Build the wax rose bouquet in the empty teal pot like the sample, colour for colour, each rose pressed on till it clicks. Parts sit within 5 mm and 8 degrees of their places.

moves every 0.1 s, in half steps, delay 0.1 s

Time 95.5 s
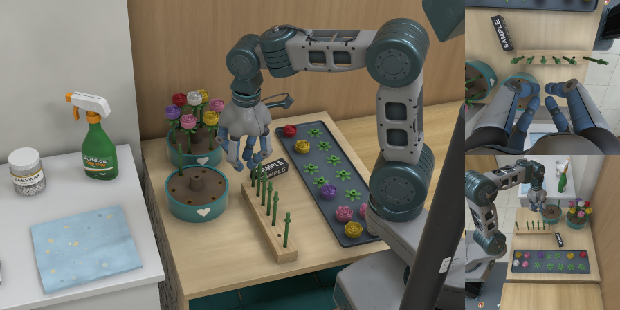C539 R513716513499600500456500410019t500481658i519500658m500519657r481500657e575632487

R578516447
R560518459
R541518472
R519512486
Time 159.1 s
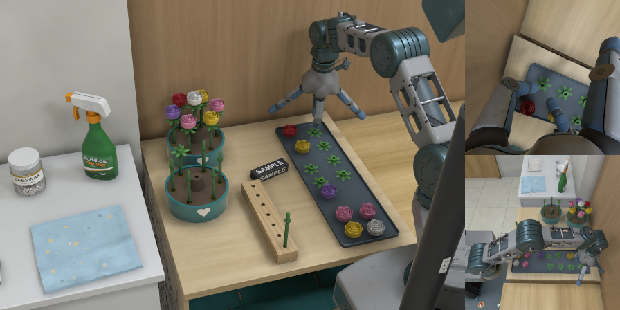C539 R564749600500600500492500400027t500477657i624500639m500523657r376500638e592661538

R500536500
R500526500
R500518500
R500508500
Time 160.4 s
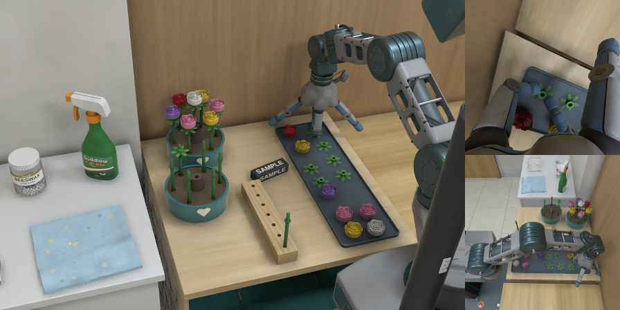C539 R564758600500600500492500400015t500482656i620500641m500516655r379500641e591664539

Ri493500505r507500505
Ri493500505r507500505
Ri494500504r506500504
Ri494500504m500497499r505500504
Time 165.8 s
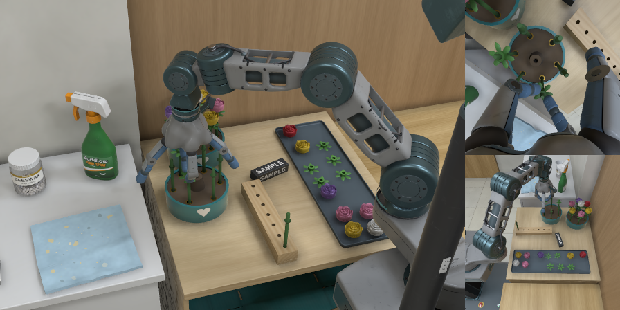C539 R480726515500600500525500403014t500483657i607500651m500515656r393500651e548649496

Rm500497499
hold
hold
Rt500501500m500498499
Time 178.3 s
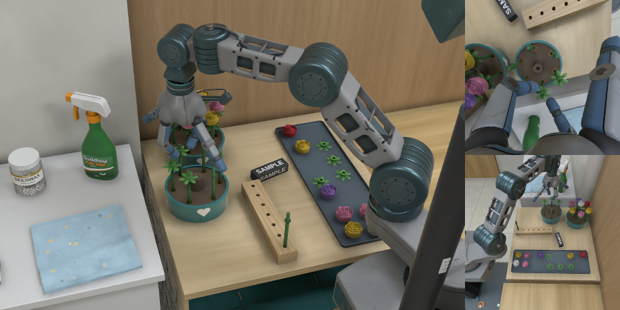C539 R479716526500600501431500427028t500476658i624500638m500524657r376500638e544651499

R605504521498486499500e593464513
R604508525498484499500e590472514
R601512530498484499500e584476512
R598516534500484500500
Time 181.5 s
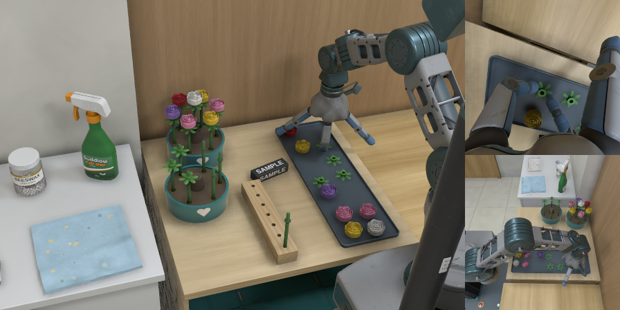C539 R568757585500600500484500401028t500476658i624500638m500524657r376500638e597654530

R500504500
hold
R500502500
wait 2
Rt500511500m500489500
Rt500503499i499500501m500496499r501500500
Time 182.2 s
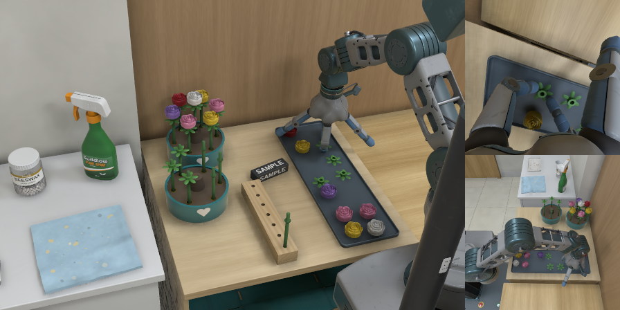C539 R568757585500600500484500401027t500477658i624500638m500523657r376500638e597654531

Rt500505498i496500504m500493497r504500503
Rt500505498i494500506m500493497r507500506
Ri493500506r506500505
Rr507500505
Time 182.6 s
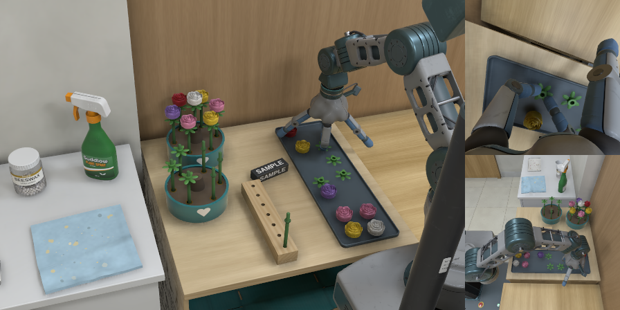C539 R568757585500600500484500401014t500484657i620500642m500517656r381500642e597654531

Ri496500503r507500505
Ri497500502r506500504
Ri496500503r505500503
R500490500i495500503r504500503
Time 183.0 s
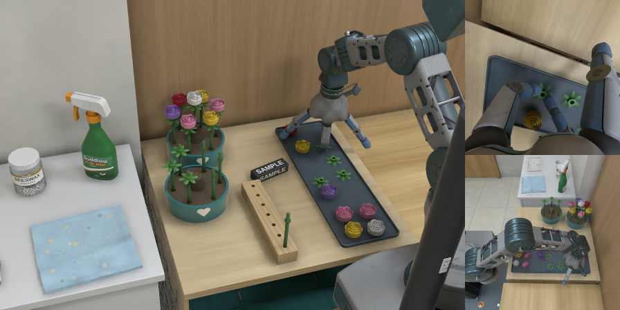C539 R568757585500600500484500401013t500484657i615500646m500516657r388500648e597654531

R501470498
R491448492500498500500t500502499i497500502m500496498e508484481
R473434476500496500500i498500501
R453432458498492499500m500495498
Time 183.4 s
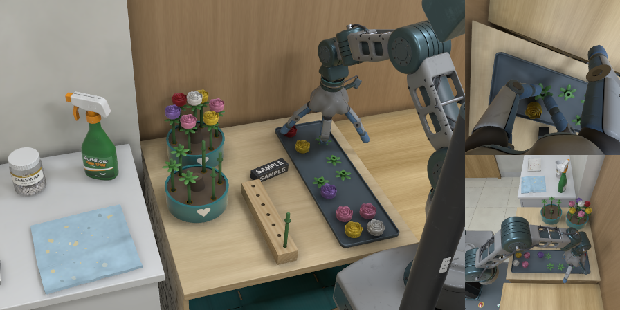C539 R567750583500600500485500401013t500484657i610500649m500516657r391500650e598652528

R438436445498490499500t500503499
R428444438500488500500i499500501r501500500
R426450435500488500500i499500501r501500501
R424454433498488499500i498500501
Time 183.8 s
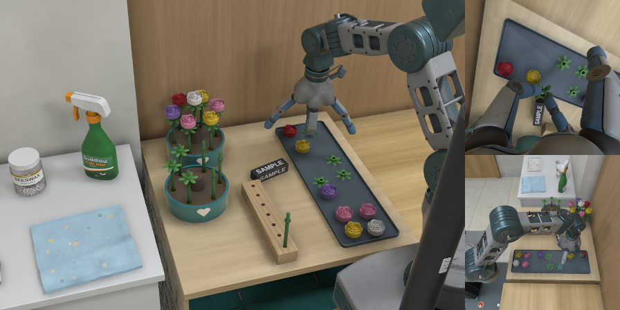C539 R555738573500600500492500400013t500484657i609500650m500516657r392500650e595645519

R424456433498486499500
R423460432500484500500
R423462432500486500500
R421464431497486501500
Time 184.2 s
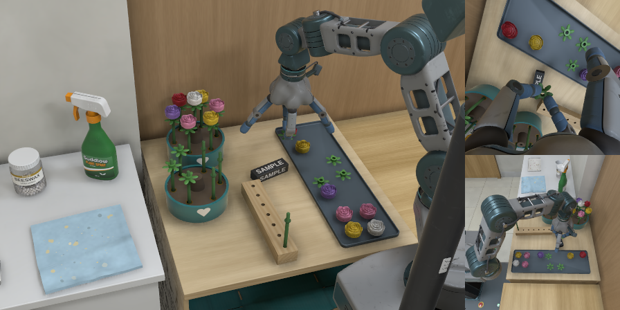C539 R537727557500600501503501400013t500484657i607500651m500516657r392500651e589641511

R421468431497486501500
R421470431500486500500
R419470430500486500500
R419474430500486500500
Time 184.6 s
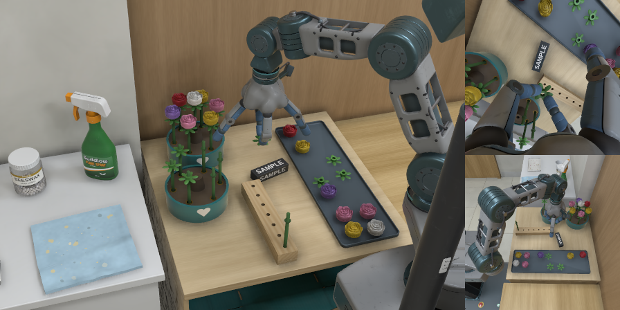C539 R520720542500600500514500401013t500484657i607500651m500516657r392500651e581640505

R419478430500486500500
R419484427499488502500
R419492427499490502500
R432506441500492500500
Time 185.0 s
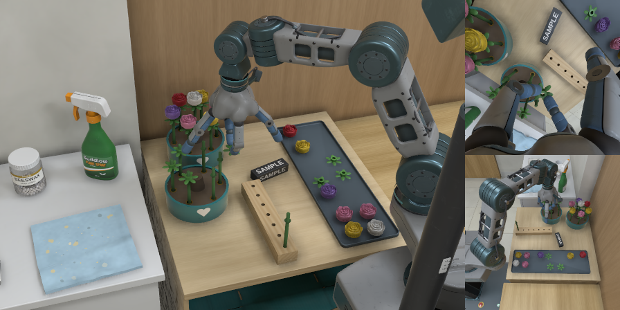C539 R503716526500600500523500403013t500484657i607500651m500516657r392500651e571640500

R454520461
R478522480
R493512493
hold
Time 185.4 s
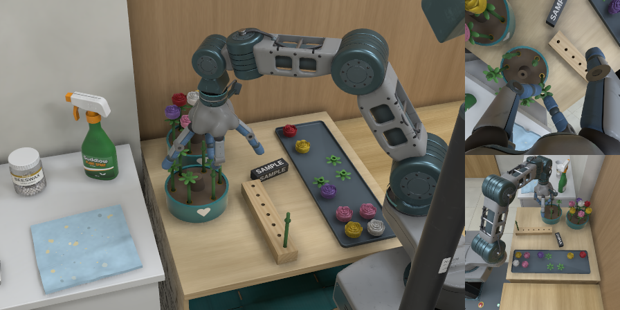C539 R494719519500600500525500403013t500484657i607500651m500516657r392500651e562643497

R500500500
hold
R500500500
R501504498
R503508499
R502510501
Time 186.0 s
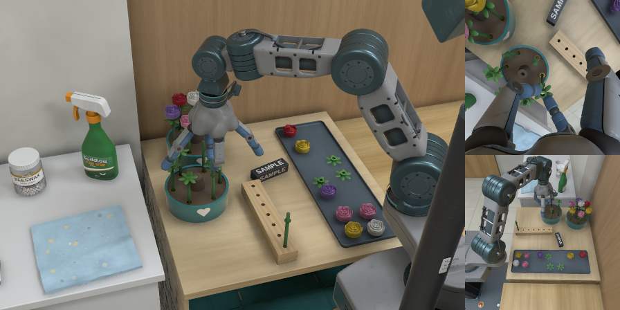C539 R494720518500600500525500403013t500484657i607500651m500516657r392500651e562643497

R500510500
R500512500
R500512500
R500510500
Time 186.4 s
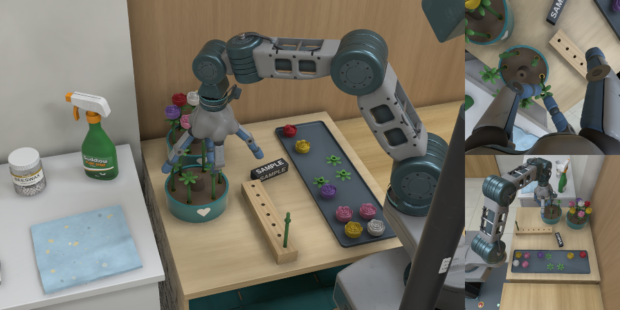C539 R494722518500600500525500403013t500484657i607500651m500516657r392500651e562643497

R500510500
R500510500
R499512502
R499512502
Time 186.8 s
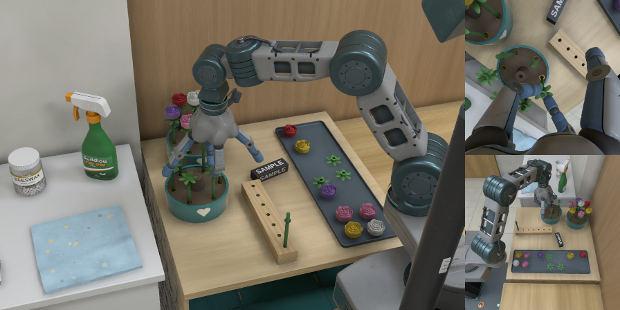C539 R494724518500600500525500403013t500484657i607500651m500516657r392500651e561644498

R500512500
R500508500
hold
hold
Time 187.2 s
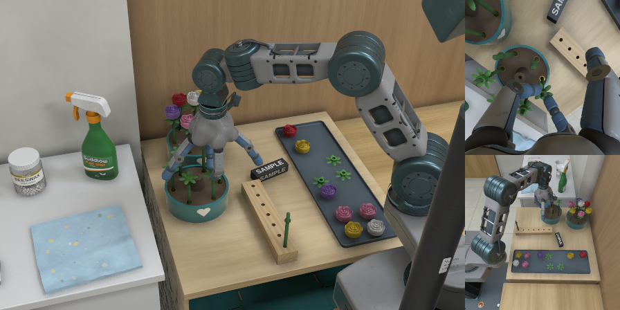C539 R494727518500600500525500403013t500484657i607500651m500516657r392500651e561644498

Rr499500499
Rt500500499i505500497m500498499r495500497
Rt500496500i510500493m500503500r489500492
Rt500493500i513500491m500507500r488500491
Rt500493501i510500492m500507501
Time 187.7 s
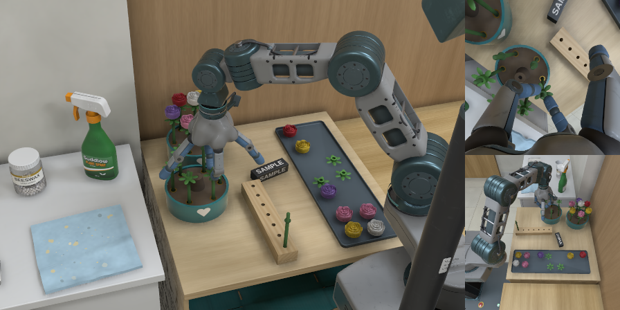C539 R494727519500600500525500403016t500482657i613500647m500517657r385500646e561644498

Ri508500494r494500495
Ri505500495r495500496
hold
hold
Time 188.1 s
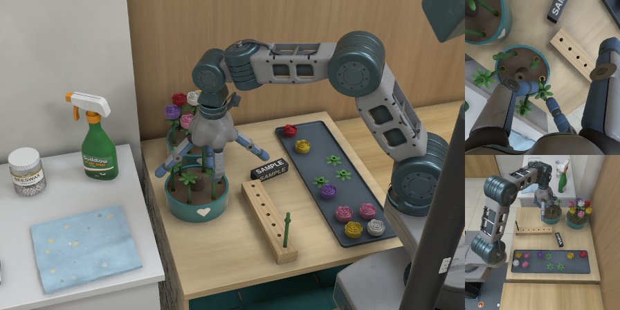C539 R494727519500600500525500403028t500476658i623500639m500523658r377500639e561644498

R500490500
R501478498
R501468498
R505464503500502500500
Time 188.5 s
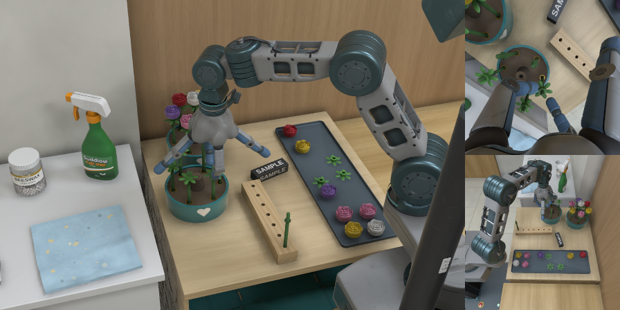C539 R494724518500600500525500403028t500476658i624500638m500523658r376500638e561644498

R526468518500510500500e526494508
R551478532498520499500
R565492540498530499500
R565504540500536500500
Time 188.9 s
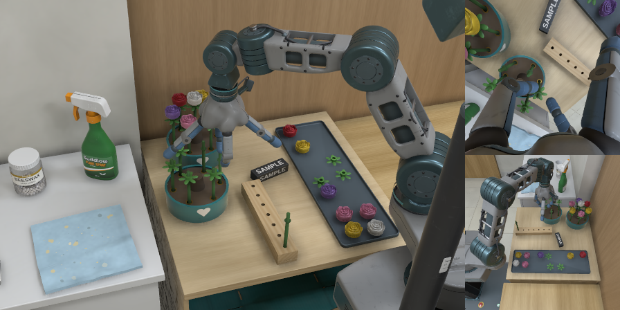C539 R501718523500600500515500401028t500476658i624500638m500523658r376500638e567642499

R562512538500538500500
R560512539500538500500
R557514537500538500500
R554514535500538500500
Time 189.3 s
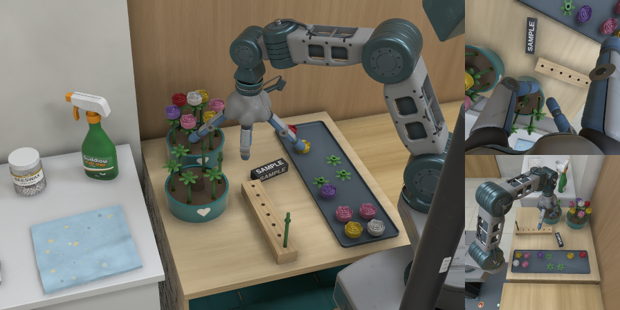C539 R514720532500600500487500401028t500476658i624500638m500523658r376500638e577639501

R552514533500538500500
R552514533500536500500
R551516532500536500500
R552516531500538500500
